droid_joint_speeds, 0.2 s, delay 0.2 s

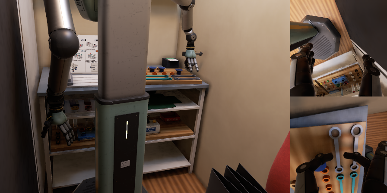R joints 68 68 -121 42 -52 29 -89, 336 -741 882, -11 2 -99, -96 27 11, 24, tips 0 -22 129, 23 101 131, 0 19 130, -23 97 134. L joints -49 1 0 98 0 -49 -131, 74 251 671, 0 2 -100, 66 75 2, 126, tips 0 76 145, 23 -74 147, 0 -74 147, -23 -74 147. Torso joints 900. Base. Camera -1014 407 1301, 81 -47 -35, -48 -87 6

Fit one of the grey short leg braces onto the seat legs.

[-0.38, -0.31, -0.03, -0.47, 0.28, 0.31, 0.13, 0.81, 0.000, 0.000, 0.000, 0.000, 0.000, 0.000, 0.000, 0.000, 0.000, 0.000, 0.000, 0.000, -0.02, 0.00, 0.00, 0.02, 0.00, -0.01, 0.00, 0.00, 0.000, 0.000, 0.000, 0.000, 0.000, 0.000, 0.000, 0.000, 0.000, 0.000, 0.000, 0.000, -0.006, 0.000, 0.000, 0.00]
